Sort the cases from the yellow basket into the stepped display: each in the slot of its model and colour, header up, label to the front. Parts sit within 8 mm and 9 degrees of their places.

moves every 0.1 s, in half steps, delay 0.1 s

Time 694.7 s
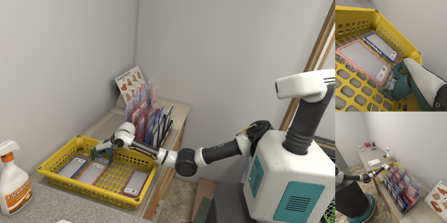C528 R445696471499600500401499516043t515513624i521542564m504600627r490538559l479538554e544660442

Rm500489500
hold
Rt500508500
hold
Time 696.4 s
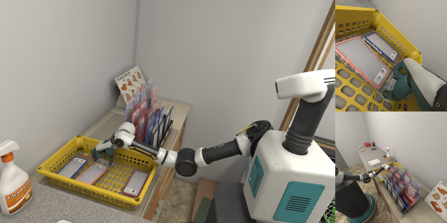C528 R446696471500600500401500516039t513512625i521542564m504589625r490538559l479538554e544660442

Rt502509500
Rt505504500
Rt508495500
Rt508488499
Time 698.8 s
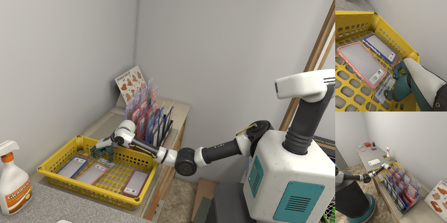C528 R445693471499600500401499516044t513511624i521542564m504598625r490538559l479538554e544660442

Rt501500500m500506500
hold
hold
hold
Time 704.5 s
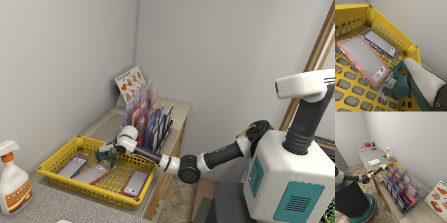C528 R450696467500600501405500532037t516513624i521542564m505589626r490538559l479538554e548665437

Rt498503500
Rt498509501
Rt499510501
R501494499t500507500
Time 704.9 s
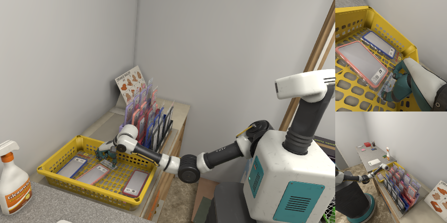C528 R450695467500600501405500532042t515508624i521542564m505589626r490538559l479538554e547665437

R500488497
R500484497
R500488497
hold
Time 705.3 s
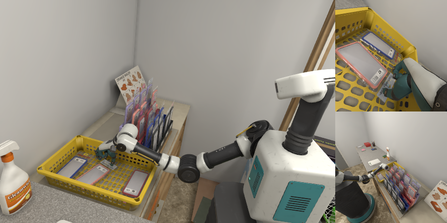C528 R450693467500600501405500532036t515515624i521542564m505589626r490538559l479538554e547665437

hold
Rt500494500m499510500
hold
Rm499511500
Rm500509499
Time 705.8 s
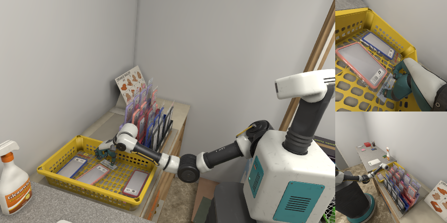C528 R450693467500600501405500532043t515511624i521542564m504596626r490538559l479538554e547664437

Rm500508499
Rm500505500
hold
hold
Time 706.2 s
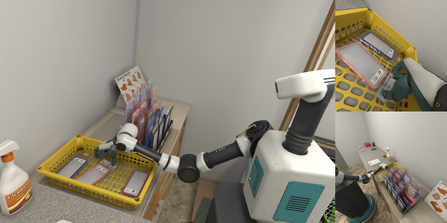C528 R450693467500600501405500532050t515509624i521542564m504606625r490538559l479538554e547665437

hold
R506496492499506501500
R512494487494512503500
R518498481493516504500
R519502483494516505500
R515510487497512503500
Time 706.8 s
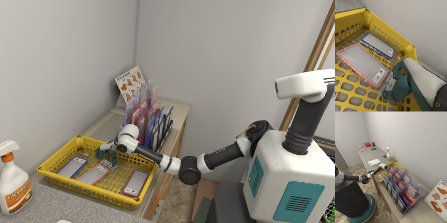C528 R452693465498600498408499539050t515509624i521542564m504606625r490538559l479538554e549667436

R507514493
R500512497
R500508497
hold
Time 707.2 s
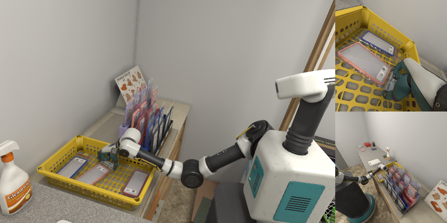C528 R453696464497600496410499544050t515509624i521542564m504606626r490538559l479538554e551669434

R503498497
hold
Rm500501499
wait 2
R500496500
R500496500500500503500m500499501
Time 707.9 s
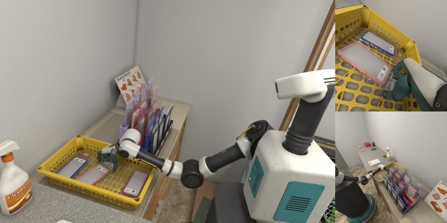C528 R453697464497600496410499544051t515509624i521542564m504607625r490538559l479538554e551669434

hold
hold
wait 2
Rt500506500m500493500
Rm500487501
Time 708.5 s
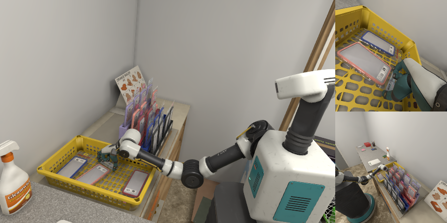C528 R453697464496600496410498544051t515509624i521542564m504607625r490538559l479538554e551669434

Rt499507500m500487501
Rt499509500m500487500
Rt499511500m500487500
Rt499512500m500487500
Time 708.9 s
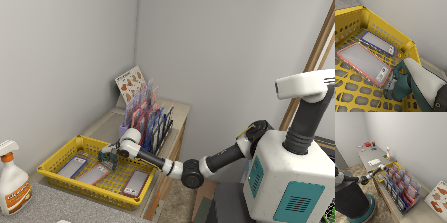C528 R453696464496600496410498544043t515512624i521542564m504598626r490538559l479538554e551669434

Rt499514499
Rt499516499
R503500497
hold
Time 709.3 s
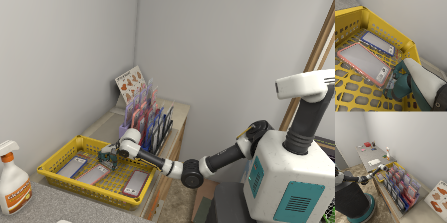C528 R453696464496600496410498544042t515513625i521542564m503599626r490538559l479538554e551669434

hold
hold
R500492497504500496500
R499484496510498493500
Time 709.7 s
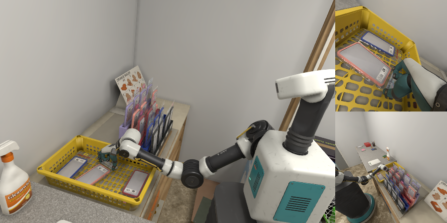C528 R453696464496600496410498544042t514514625i521542564m503599626r490538559l479538554e551669434

R495470494516498491500
R493462495520496490500
R489458499523492490500
R486460502525488489500
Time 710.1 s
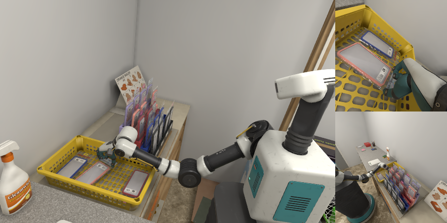C528 R452691464503600508409499542041t514514625i521542564m503599626r490538559l479538554e547666431

R483462508523486487500
R481462512522484488500
R481466515522482491500
R479466516523482493500
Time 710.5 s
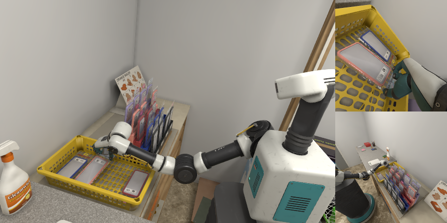C528 R448684467509597524405501532041t514514625i521542564m503599626r490538559l479538554e541659430

R484472525519482494500
R491478532513484496500
R501490540504490499500
R506500540499494501500
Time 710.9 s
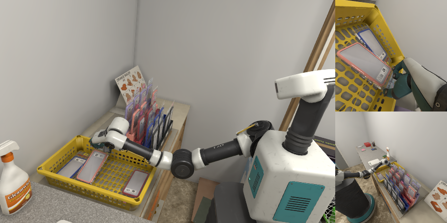C528 R445679473509593536402502521041t514514625i521542564m503599626r490538559l479538554e538654431

R507502526496498501500
hold
hold
hold
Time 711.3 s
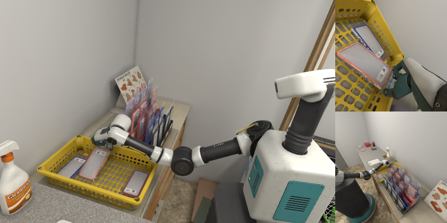C528 R446680478509594534402502519041t514514625i521542564m503599626r490538559l479538554e538654436

hold
Rt501492500m500508500
Rt503479498m500513498
Rt505478498m500513498
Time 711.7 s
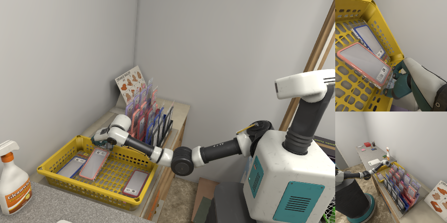C528 R446680478509594534402502519044t514513625i521542564m503601627r490538559l479538554e538654436

Rt501487498m500513497
Rt499503500m501506499
Rt497509501m501502500
Rt498509501
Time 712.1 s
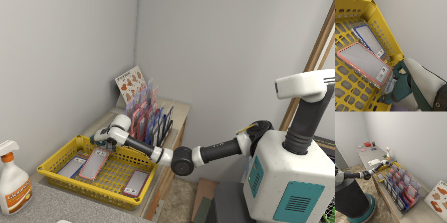C528 R446680478509594534402502519066t516498624i521542564m504616624r490538559l479538554e538654436

hold
Rt500503500
hold
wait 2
R508498509494500500500
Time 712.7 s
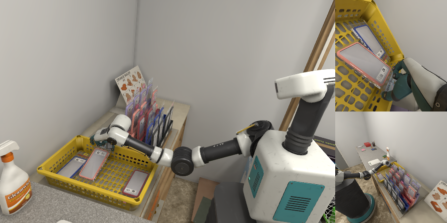C528 R446680478509594534402502519058t515505625i521542564m504615624r490538559l479538554e538654436

R513502518489500499500
R513508521489500499500
R511512512490500498500
R507508505
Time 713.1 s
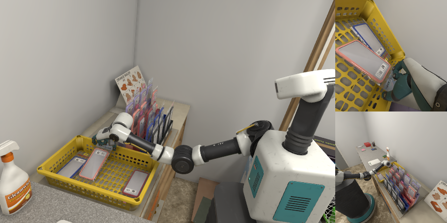C528 R447682481509596528402504519058t515505625i521542564m504615624r490538559l479538554e539655439

hold
hold
hold
hold
Rt500510500m500491502
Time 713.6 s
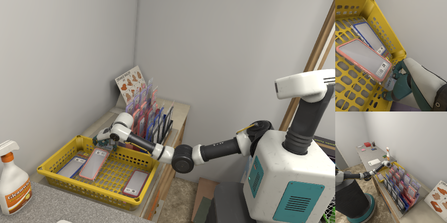C528 R448683481510596526402505519058t515505625i521542564m504615624r490538559l479538554e539655440

hold
R501496499m500491502
Rt500507499m500491501
Rt500510499
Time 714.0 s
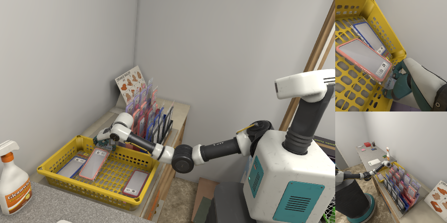C528 R448683481510596526402505519048t515512625i521542564m504609626r490538559l479538554e539655440

Rt500512498
Rt500512498
hold
Rt499507500
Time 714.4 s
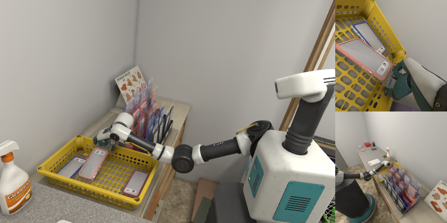C528 R448683481510596526402505519040t515519623i521542564m504606626r490538559l479538554e539655440

hold
hold
R502492496501500501500
R500486492504498502500
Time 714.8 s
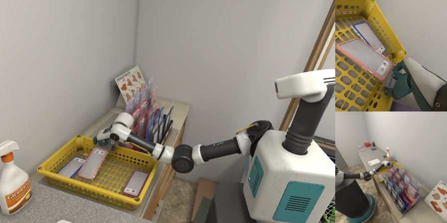C528 R448683481510596527402505519040t515519624i521542564m504607625r490538559l479538554e539655440

R499476484513498502500
R497466479520496501500
R495456467526496499500
R492446461531496499500
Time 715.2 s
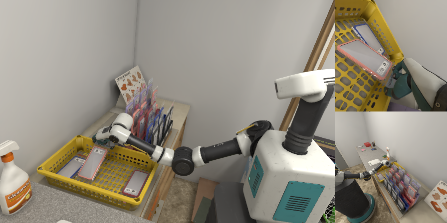C528 R447678479508593536402502517040t515519624i521542564m504607625r490538559l479538554e539655437

R491440454533496498500
R491440451534496496500
R491438451530496495500
R490442456527498494500
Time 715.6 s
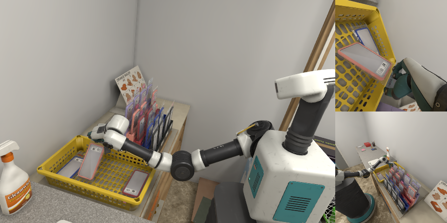C528 R445667470509582556401501515040t515519624i521542564m504607625r490538559l479538554e537653427

R491444463522498494500
R493442468517498495500
R497432479513498496500
R498420486509494495500
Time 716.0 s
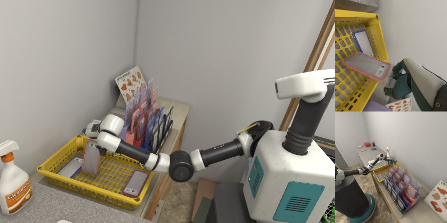C528 R443655464511573567401502514040t515519624i521542564m504607625r490538559l479538554e534648420

R503408500503490495500
R505396514499484493500
R508388530495478494500
R511388539492474494500
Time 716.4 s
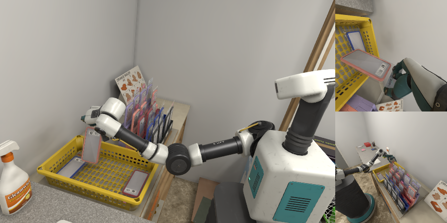C528 R443637465508571569400507505040t515519624i521542564m504607625r490538559l479538554e530639420

R516390548489470494500
R520390552488468492500
R522390555488466492500
R527392557486464494500
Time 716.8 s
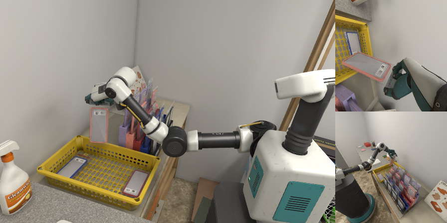C528 R445615475498576564402511483040t515519624i521542564m504607625r490538559l479538554e525627430

R531396558486464496500
R534400559486464496500
R536402559487462498500
R541402560489460499500
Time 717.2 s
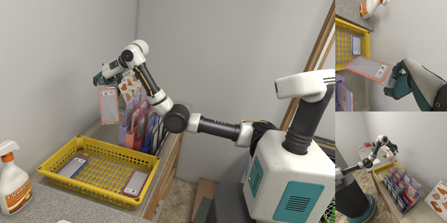C528 R450596487485582555410512458040t515519624i521542564m504607625r490538559l479538554e525609445

R545412559491460502500
R546422558493462507500
R548434557495462510500
R548444557498462513500
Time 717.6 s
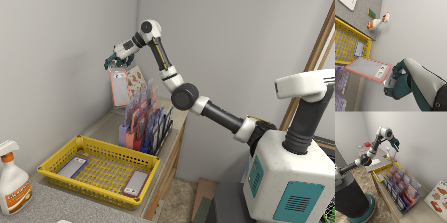C528 R458579500469585544425507434040t515519624i521542564m504607625r490538559l479538554e531590458

R548458557502464517500
R548468557503466521500
R549478555504468523500
R548484551507470523500
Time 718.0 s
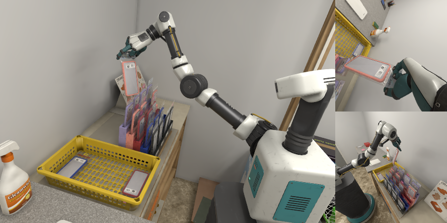C528 R467571512449579534443500418040t515519624i521542564m504607625r490538559l479538554e540581469

R550490547510472526500
R551494545510472529500
R554500543510472529500
R556502541513474529500
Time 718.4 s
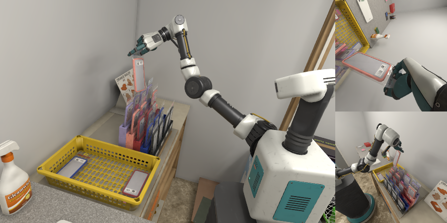C528 R475569522430566527461497408040t515519624i521542564m504607625r490538559l479538554e547586480

R560504537513474529500
R560506535513476529500
R563508532514476531500
R565508528514476531500
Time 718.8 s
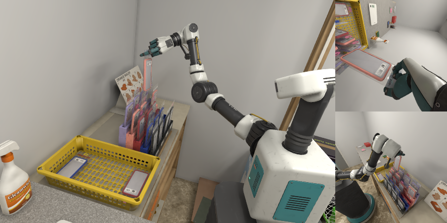C528 R486570530414547519478500402040t515519624i521542564m504607625r490538559l479538554e558595492

R568510525513474529500
R568510522513476529500
R563510519511480528500
R555508513511482525500
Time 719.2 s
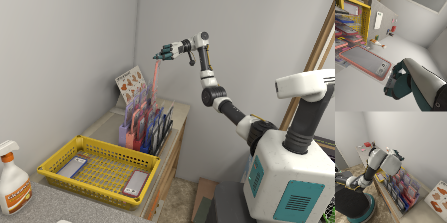C528 R499572535404527507494506400040t515519624i521542564m504607625r490538559l479538554e572603501

R539504508508486517500
R524500503505492512500
R511500498
R506500495501498501500
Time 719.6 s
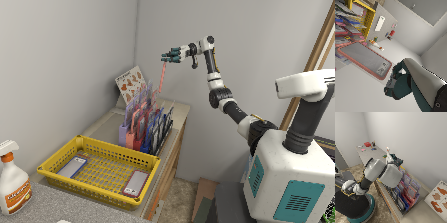C528 R506573537401516501501511401040t515519624i521542564m504607625r490538559l479538554e582605505

hold
hold
hold
hold
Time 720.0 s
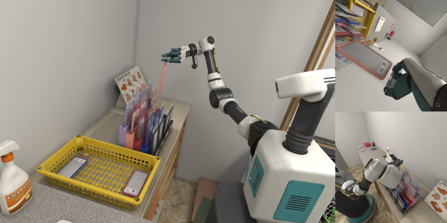C528 R506573537401515500502511401040t515519624i521542564m504607625r490538559l479538554e583606505

hold
R502498493
hold
hold
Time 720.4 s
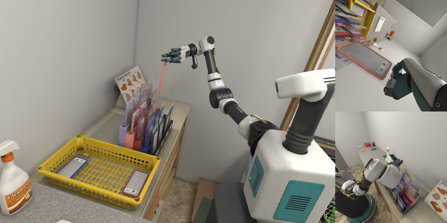C528 R506573537401516500502511401040t515519624i521542564m504607625r490538559l479538554e583606505

hold
B503500497
B512499488
B523497478
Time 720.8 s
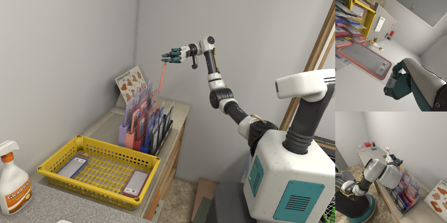C528 R507573537401515501501511401040t515519624i521542564m504607625r490538559l479538554e583606506

B529496472
B527496475
B518498484
hold
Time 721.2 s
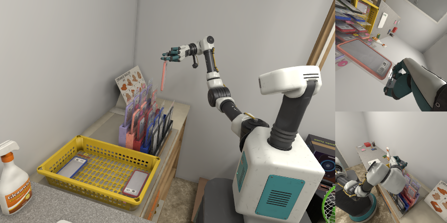C528 R506574547402516507494511401040t515519624i521542564m504607625r490538559l479538554e581606509

hold
hold
hold
R492502497
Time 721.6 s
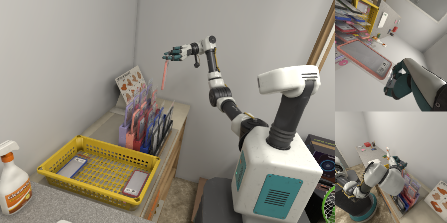C528 R509572547402515508493512401040t515519624i521542564m504607625r490538559l479538554e582606510

hold
hold
hold
hold
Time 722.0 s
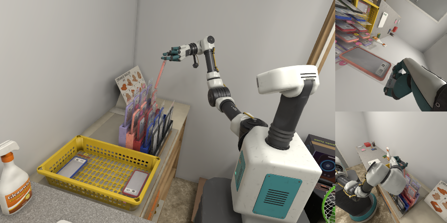C528 R507573547402516508494511401040t515519624i521542564m504607625r490538559l479538554e581606510

hold
R495496497500502500500
R484496501500504500500
R467496502500508500500
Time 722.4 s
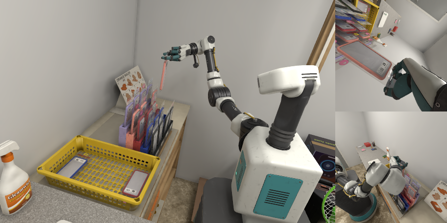C528 R507573548402516509493511401040t515519624i521542564m504607625r490538559l479538554e581606510

R457496506500510500500
R453496507501512499500
R454496509501512499500
R466498507500510500500
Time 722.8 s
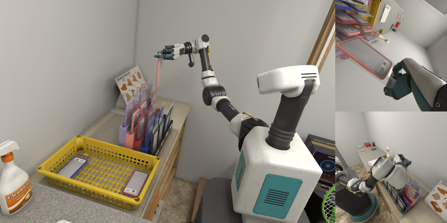C528 R498573550403516515486512402040t515519624i521542564m504607625r490538559l479538554e574605508

R480496502500508500500
R493496498
R500496497
hold
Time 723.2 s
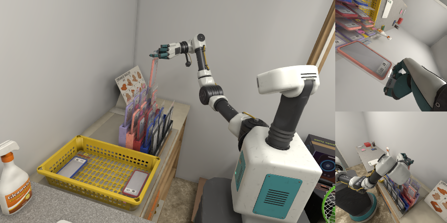C528 R494573552403516520482512402040t515519624i521542564m504607625r490538559l479538554e570604506

hold
hold
R499504496499500499500
R496514498497500494500
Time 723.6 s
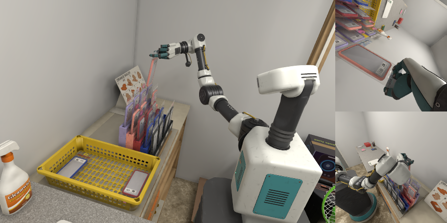C528 R494573552403516520482512402040t515519624i521542564m504607625r490538559l479538554e570603506

R493532501496500490500
R493548504495500488500
R494568505491500490500
R497576505491500492500
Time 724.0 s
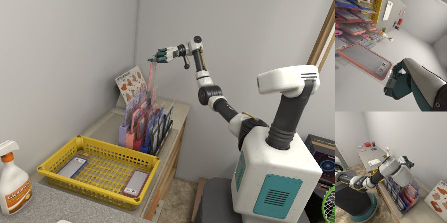C528 R492581553405524519483509402040t515519624i521542564m504607625r490538559l479538554e568604506

R501580504492500497500
R505578503494500500500
R507576502496500501500
R506568500496500501500
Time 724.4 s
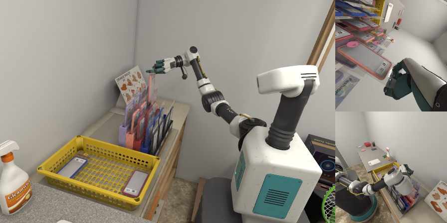C528 R491598555405527518483504402040t515519624i521542564m504607625r490538559l479538554e575613508

R504560502496500501500
R504550502496500501500
R504536499
R503520497499500501500
